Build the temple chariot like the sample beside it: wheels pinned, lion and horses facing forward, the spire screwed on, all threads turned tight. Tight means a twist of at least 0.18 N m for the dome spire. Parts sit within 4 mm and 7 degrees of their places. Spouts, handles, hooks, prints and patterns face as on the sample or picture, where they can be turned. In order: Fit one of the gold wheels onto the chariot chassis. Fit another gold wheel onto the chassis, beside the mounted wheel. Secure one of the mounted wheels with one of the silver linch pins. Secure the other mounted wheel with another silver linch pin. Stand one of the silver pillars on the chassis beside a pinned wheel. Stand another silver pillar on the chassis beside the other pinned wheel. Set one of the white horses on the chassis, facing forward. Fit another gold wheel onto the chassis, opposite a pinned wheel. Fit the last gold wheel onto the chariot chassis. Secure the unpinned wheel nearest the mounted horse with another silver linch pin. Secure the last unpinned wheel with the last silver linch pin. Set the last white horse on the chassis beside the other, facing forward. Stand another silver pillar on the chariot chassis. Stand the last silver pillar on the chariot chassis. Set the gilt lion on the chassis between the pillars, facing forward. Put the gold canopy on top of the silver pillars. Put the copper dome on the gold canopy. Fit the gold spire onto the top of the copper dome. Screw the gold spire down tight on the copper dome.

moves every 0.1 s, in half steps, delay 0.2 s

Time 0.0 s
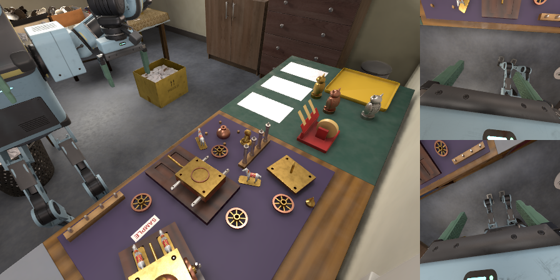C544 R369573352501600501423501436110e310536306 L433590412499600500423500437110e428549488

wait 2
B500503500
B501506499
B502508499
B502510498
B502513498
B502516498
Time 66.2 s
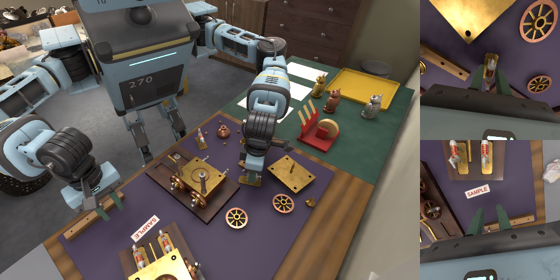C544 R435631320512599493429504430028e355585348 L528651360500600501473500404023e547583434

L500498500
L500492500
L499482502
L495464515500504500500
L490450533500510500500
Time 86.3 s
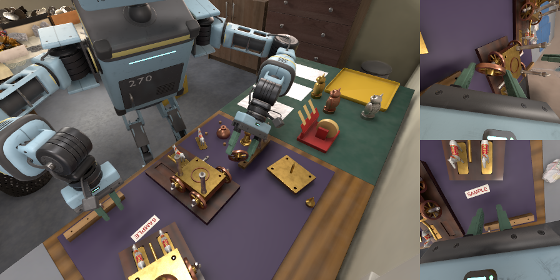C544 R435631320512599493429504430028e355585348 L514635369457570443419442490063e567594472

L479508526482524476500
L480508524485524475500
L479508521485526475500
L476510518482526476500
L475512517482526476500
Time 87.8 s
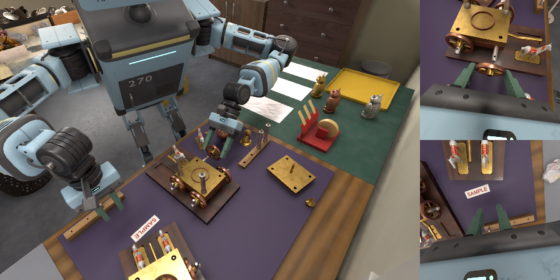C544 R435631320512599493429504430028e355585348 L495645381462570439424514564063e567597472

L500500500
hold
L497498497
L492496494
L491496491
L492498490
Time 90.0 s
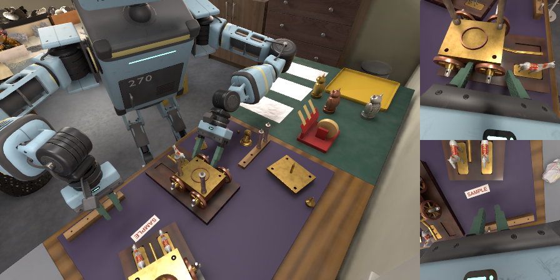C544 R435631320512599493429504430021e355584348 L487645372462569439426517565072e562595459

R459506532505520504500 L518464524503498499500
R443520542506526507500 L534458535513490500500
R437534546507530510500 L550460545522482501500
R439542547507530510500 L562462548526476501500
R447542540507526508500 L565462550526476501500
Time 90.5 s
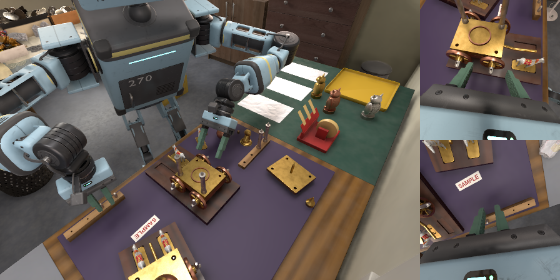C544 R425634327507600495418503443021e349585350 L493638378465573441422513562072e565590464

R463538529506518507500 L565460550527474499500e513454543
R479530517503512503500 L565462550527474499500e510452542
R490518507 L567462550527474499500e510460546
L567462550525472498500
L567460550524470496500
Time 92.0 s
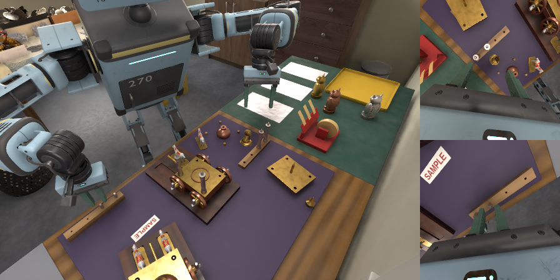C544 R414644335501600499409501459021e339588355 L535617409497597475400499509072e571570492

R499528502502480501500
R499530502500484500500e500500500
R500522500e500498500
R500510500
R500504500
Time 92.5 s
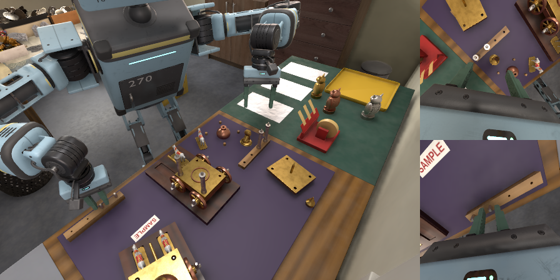C544 R414649335501600500413501450021e340589355 L535617409497597475400500509072e571570492

hold
hold
R500500500500500500478
hold
hold
hold
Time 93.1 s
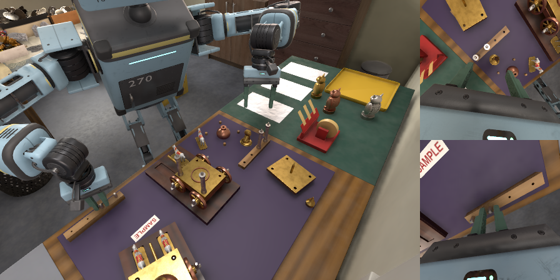C544 R414650335501600500413501450011e340589355 L535617409497597475400499509072e571570492

R500498500
R500488500
R500476500
R500468500
R502464505500502500500
R510458526500512500500
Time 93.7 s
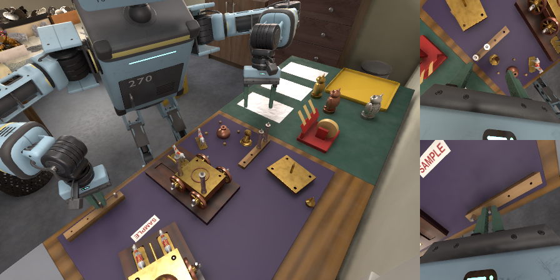C544 R414647335501600500413501450009e340588355 L535617409497597475400499509072e571570492

R521452551502522501500
R536446565500528500500
R550442569500530500500
R558438566502532501500
R564438562502532501500e573474470
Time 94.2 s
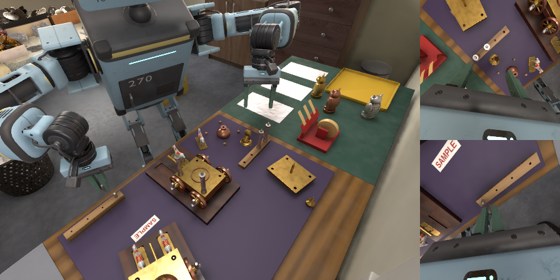C544 R419635345501600499407501463009e342585353 L535617409497597475400500509072e571570492

R570440558500532500500e581468471
R573444553500534500500e592466476
R579448549500534500500
R581450548500534500500
R588458544500532500500
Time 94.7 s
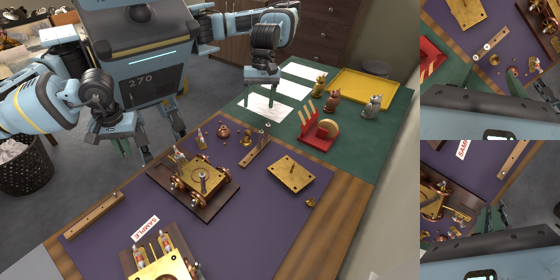C544 R437619361501600500400501492009e362578346 L535617409497597475400500509072e571570492

R593464542500532500500e604454503
R597478538500532500500e599446514
R600490530499534497500e599464519
R602512522499534497500e596490522 L500500500
R599534514501532498500e589506523
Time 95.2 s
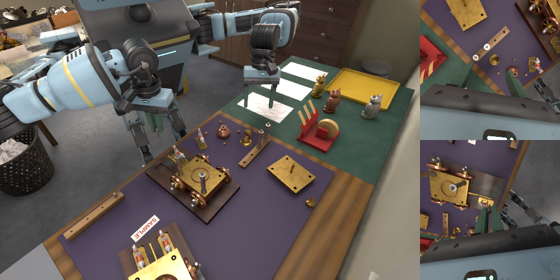C544 R461608373500600500403500522009e391567346 L535617409497597475400500509072e571570492

R590554506501532498500
R577568500499532497500
R559582492499530497500
R543582489498526499500
R525568489500520500500
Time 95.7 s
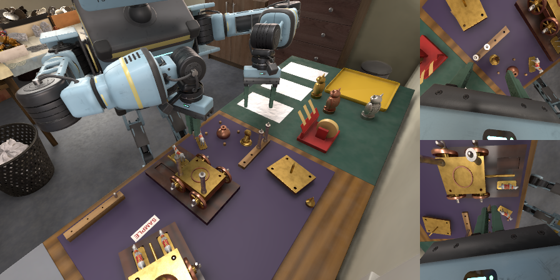C544 R486618377500600500414500551009e414570351 L535617409497597475400500509072e571570492

R514550493501514498500
R504528495
hold
hold
hold
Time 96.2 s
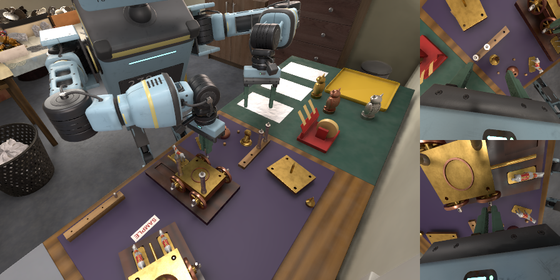C544 R493634375501600500424500565009e419578353 L535617409497597475400500509072e571570492

R500504500
R500508500
R500508500
R500506500
hold
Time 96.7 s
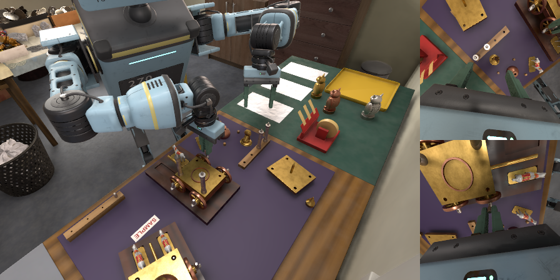C544 R493635375501600500424500565009e419579353 L535617409497597475400499509072e571570492

R500502500
R500504500
R500506500
R500514500
R500522500e502504501
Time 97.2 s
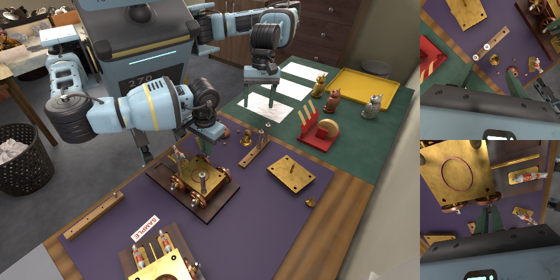C544 R493636375501600500424500565009e419580353 L535617409497597475400499509072e571570492

R500520500
R500512500
hold
hold
R500502500500500500512
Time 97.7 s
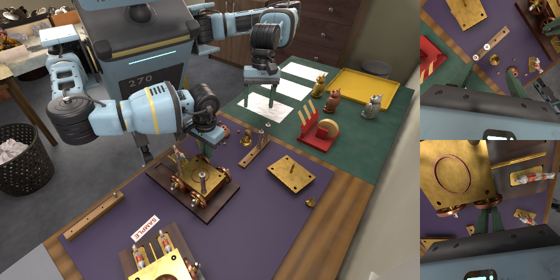C544 R493640375501600500424501565009e419581353 L535617409497597475400499509072e571570492

hold
hold
hold
R500496500
R500480500
R498460499
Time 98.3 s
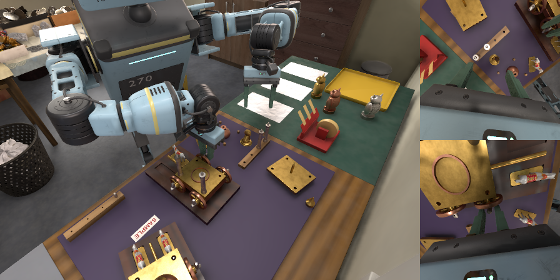C544 R493640375501600500424501565021e419581353 L535617409497597475400499509072e571570492

R487440494
R471430487500498500500
R447434476
R427446467500498500500e430470475
R414464461500496500500e411478473
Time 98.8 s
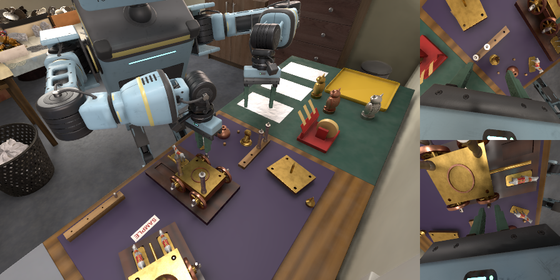C544 R490628373501600500423501564021e415575352 L535617409497597475400499509072e571570492

R408480460e403488476
R405494459
R405504459501498503500
R406516460501496503500
R407522458500496500500
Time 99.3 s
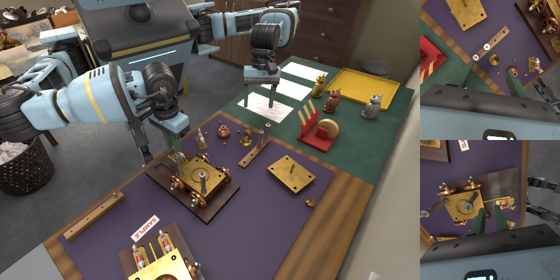C544 R467620363502600500422502562021e392571345 L535617409497597475400499509072e571570492

R409528459
R410534461502498501500
R414542463501496503500e411516517
R419550465e416516521
R428554470500498500500
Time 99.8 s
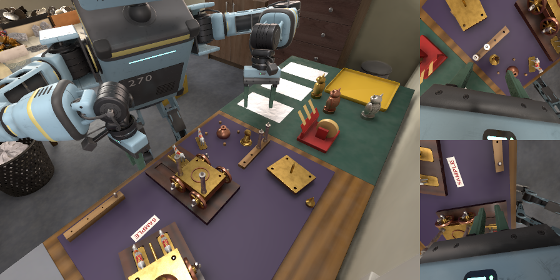C544 R442626352501600500420501560021e364577346 L535617409497597475400499509072e571570492

R439558474500498500500
R460554482
R480544491500498500500
R493526497
R498508499
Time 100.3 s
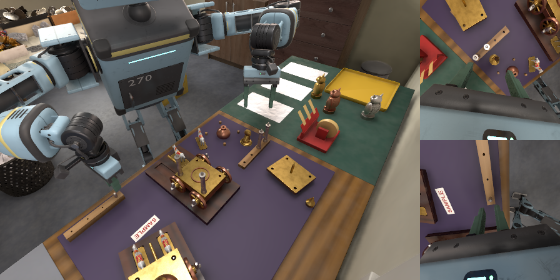C544 R424640345501600500419501558021e347582351 L535617409497597475400499509072e571570492

hold
hold
R500514500498490499500e501516498 Le503510497
R500528500498480499500
R498528499500484500500
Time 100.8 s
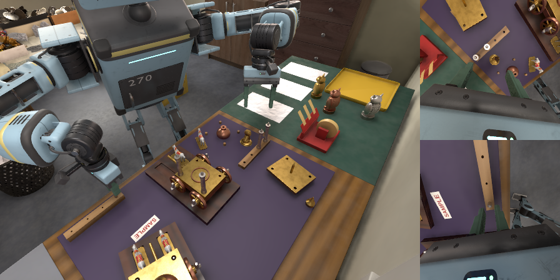C544 R423644344501600500418501557021e346584351 L535617409497597475400500509072e571570492

R500518500
hold
R500504500
hold
R500502500
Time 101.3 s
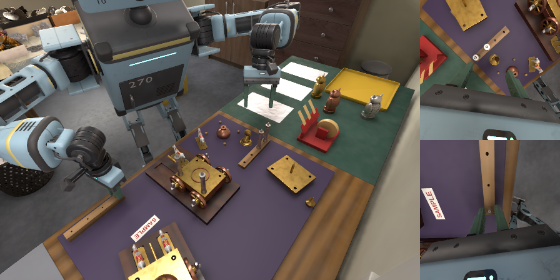C544 R423649344501600500413501549021e346587351 L535617409497597475400499509072e571571492

hold
hold
R500500500500500500479
hold
hold
hold
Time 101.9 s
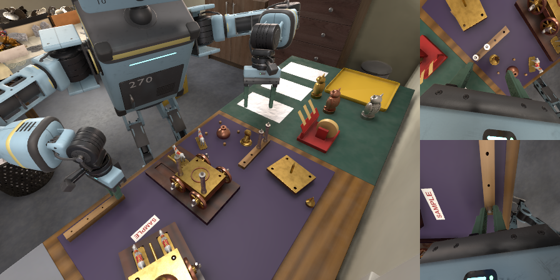C544 R423650344501600500413501550009e346587351 L535617409497597475400499509072e571571492

R500492500
R500482500
R500472500
R500466500
R508460510
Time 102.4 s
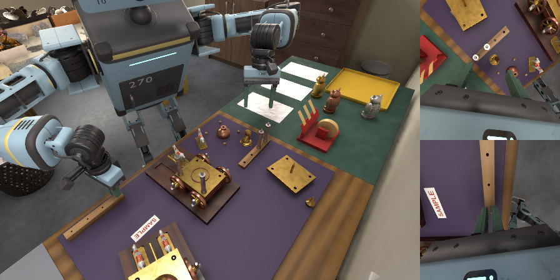C544 R423647344501600500413501550009e346587351 L535617409497597475400499509072e571571492

R522452530500502500500
R540448547500504500500e541476483
R561450554499506502500
R578456555502506501500
R585462550502506501500
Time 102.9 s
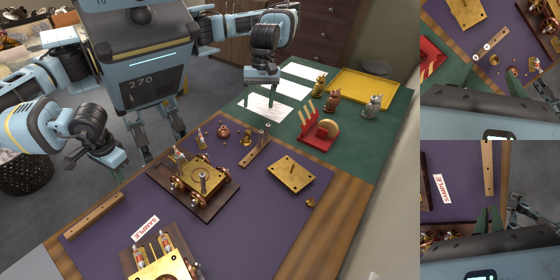C544 R429635351501600499414502551009e350582350 L535617409497597475400500509072e571571492

R590466543500506500500
R594468539500506500500e606474489
R598470531
R600474526501504498500
R603480520499506497500
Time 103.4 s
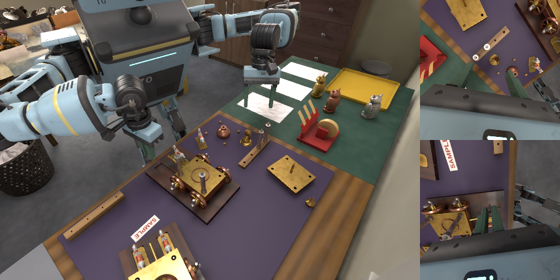C544 R453625364500600500417500556009e376577344 L535617409497597475400500509072e571571492

R603484514498506499500
R604490508500506500500
R607496502500506500500e598492531
R606506493499506497500e594496536
R603518485499506497500e587506540
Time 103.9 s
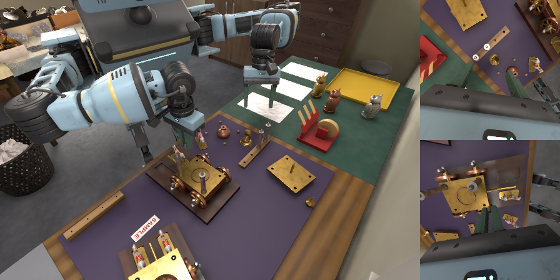C544 R481620368500600501420500560009e405574348 L535617409497597475400500509072e571571492

R592532476e580516541
R577544471498504499500e566522539
R556550473e549526531
R532548477499502497500e527524517
R514534484499502497500
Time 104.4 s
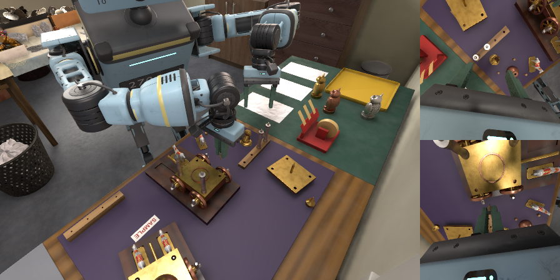C544 R506628363500600501423500564009e428576359 L535617409497597475400500509072e571571492

R503516493
hold
hold
R500506500
R500510500
R500510500
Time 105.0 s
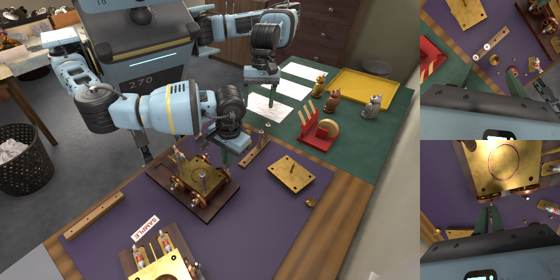C544 R509634361501600500424501565009e431580361 L535617409497597475400500509072e571571492

hold
R500504500
R500504500
R500504500
R500506500
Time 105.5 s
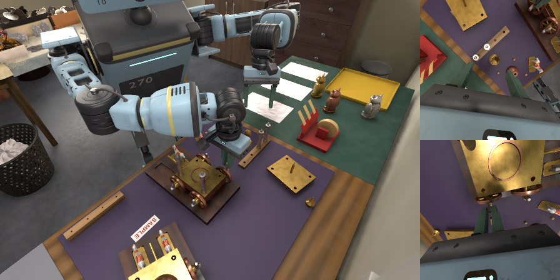C544 R509635361501600500424501565009e432581361 L535617409497597475400499509072e571571492

R499514502
R500522500
R500520500
R500512500
hold
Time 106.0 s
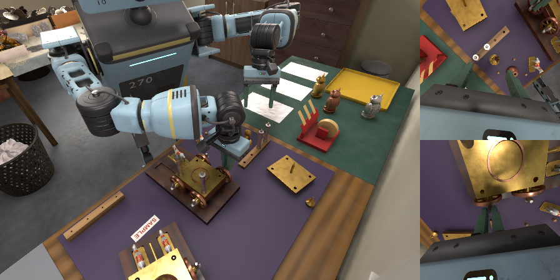C544 R509639361501600500424501565009e432583361 L535617409497597475400499509072e571571492

hold
hold
R500502500500500500517
hold
hold
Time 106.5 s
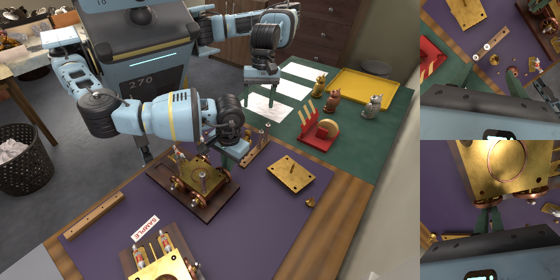C544 R509640361501600500424501565009e431583361 L535617409497597475400500509072e571571492

hold
R500490500
R500470500
R495462511500492500500
R484472530500478500500
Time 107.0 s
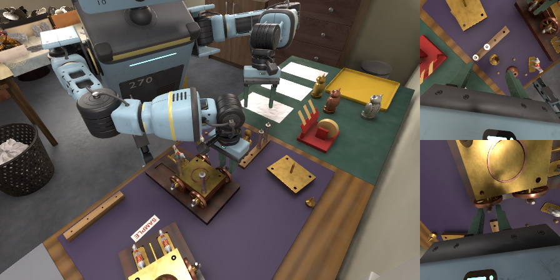C544 R509639361501600500424501565026e431583361 L535617409497597475400499509072e571571492

R476486544500468500500
R472496551500464500500e480492486
R472504553502464501500e487494490
R473506554501464503500
R472508553499464502500
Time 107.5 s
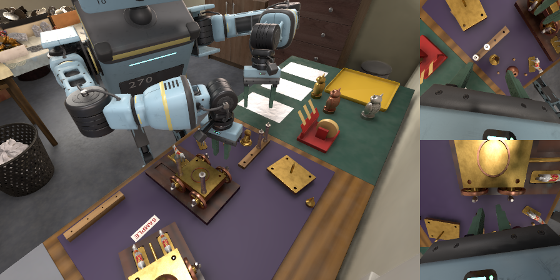C544 R504633371501600500410501544026e428580358 L535617409497597475400499509072e571571492

R473506556500464500500
R472508553502464501500
R472508553502464501500
R472508553502464501500
R473508554500464500500e500500500
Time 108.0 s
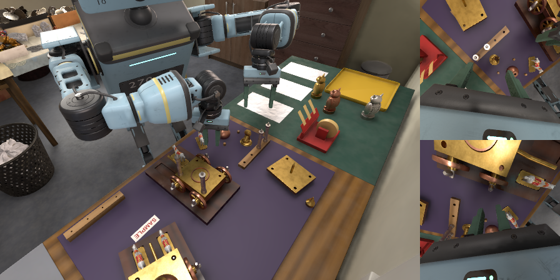C544 R496636386501600500401501512026e425581356 L535617409497597475400499509072e571571492

R473508554500464500500e500498500
R473510554500464500500e502502501
R475516546502468501500
R480522539502474501500
R487518525500482500500
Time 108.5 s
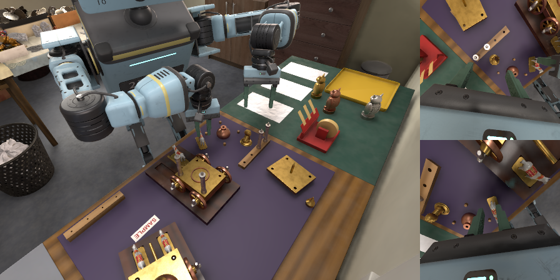C544 R489638400501600500402501478026e425582356 L535617409497597475400499509072e571571492

R495510511
hold
R500500500
hold
R500510500
R500530500500498500500
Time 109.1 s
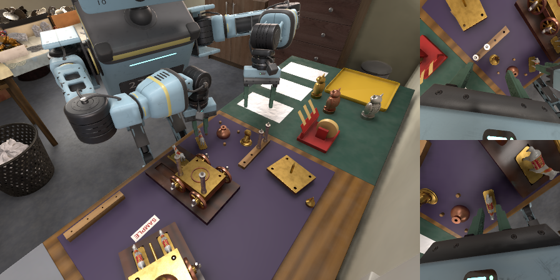C544 R487641405501600500405501468026e426584357 L535617409497597475400499509072e571571492

R500538500
R501532498
R500522500
hold
hold
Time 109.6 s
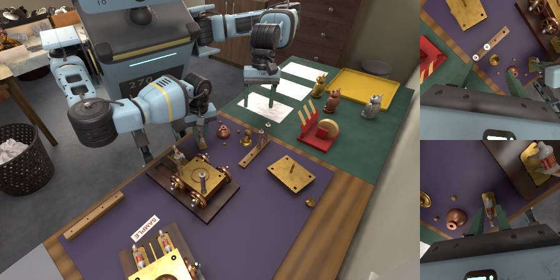C544 R486648404501600501406501467026e426588357 L535617409497597475400499509072e571571492

hold
R500500500500500500474
hold
hold
hold
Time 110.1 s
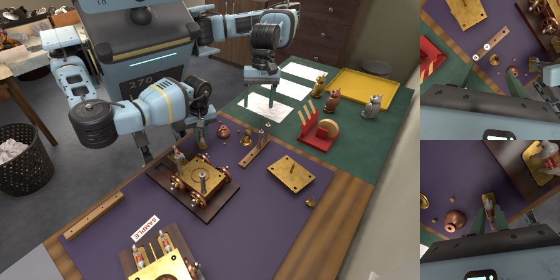C544 R486649404501600500406501467015e426588357 L535617409497597475400499509072e571571492

R500496500
R500488500
R497476497500492500500
R494464493500480500500
R489460486500470500500e488470492
R482462481500464500500
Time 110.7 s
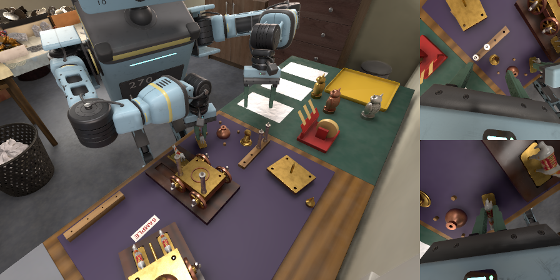C544 R486647404501600501406501465014e425587357 L535617409497597475400499509072e571571492

R480464476500462500500
R478468475501462503500
R476466471500464500500
R471462467500468500500
R463458457500476500500
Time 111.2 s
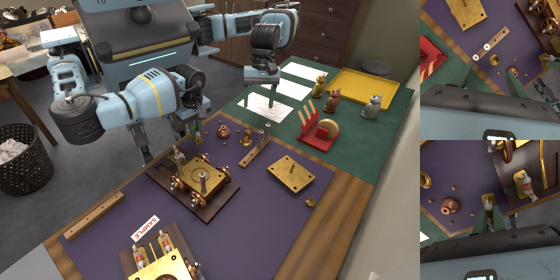C544 R482637399501600501423501437014e419581353 L535617409497597475400499509072e571571492

R451450443500488500500
R443452428e418474473
R438462419e409478478
R439490417
R447528423
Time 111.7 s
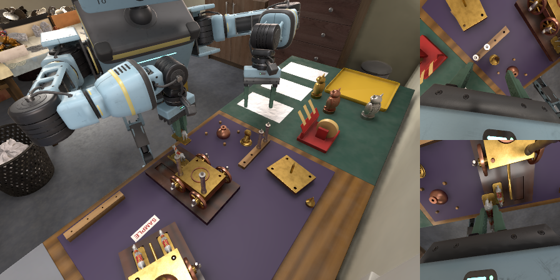C544 R470625385501600501435501424014e403575347 L535617409497597475400499509072e571571492

R459566440
R478578461
R490578484
R497562503
R499536508
